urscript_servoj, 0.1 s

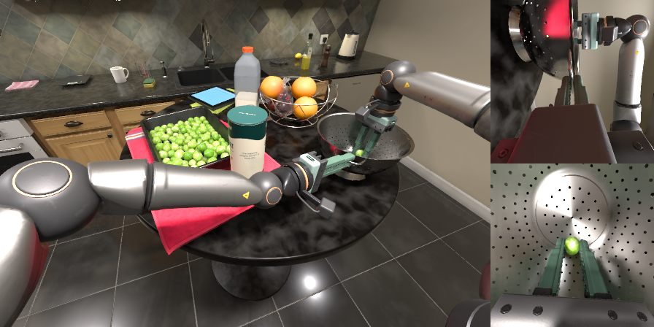R joints 114 65 -116 64 -78 90 -98, 468 -526 37, 1 1 -100, 100 7 1, 22. L joints 99 -19 -114 75 -50 -20 -110, 380 -368 121, 16 -98 -8, 5 -8 100, 5. Torso joints 386. Camera 120 -28 416, 72 -25 -65, -33 -94 0
servoj([1.9824, 1.1320, -2.0321, 1.1102, -1.3687, 1.5659, -1.7073]) # right
rq_move(185) # right
servoj([1.7269, -0.3268, -1.9861, 1.3177, -0.8642, -0.3478, -1.9251]) # left
rq_move(239) # left
set_torso([0.386])

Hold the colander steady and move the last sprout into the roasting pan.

servoj([2.0305, 1.1157, -2.0105, 1.0835, -1.3760, 1.6381, -1.7143]) # right
rq_move(189) # right
servoj([1.7289, -0.3270, -1.9877, 1.3189, -0.8607, -0.3505, -1.9272]) # left
rq_move(255) # left
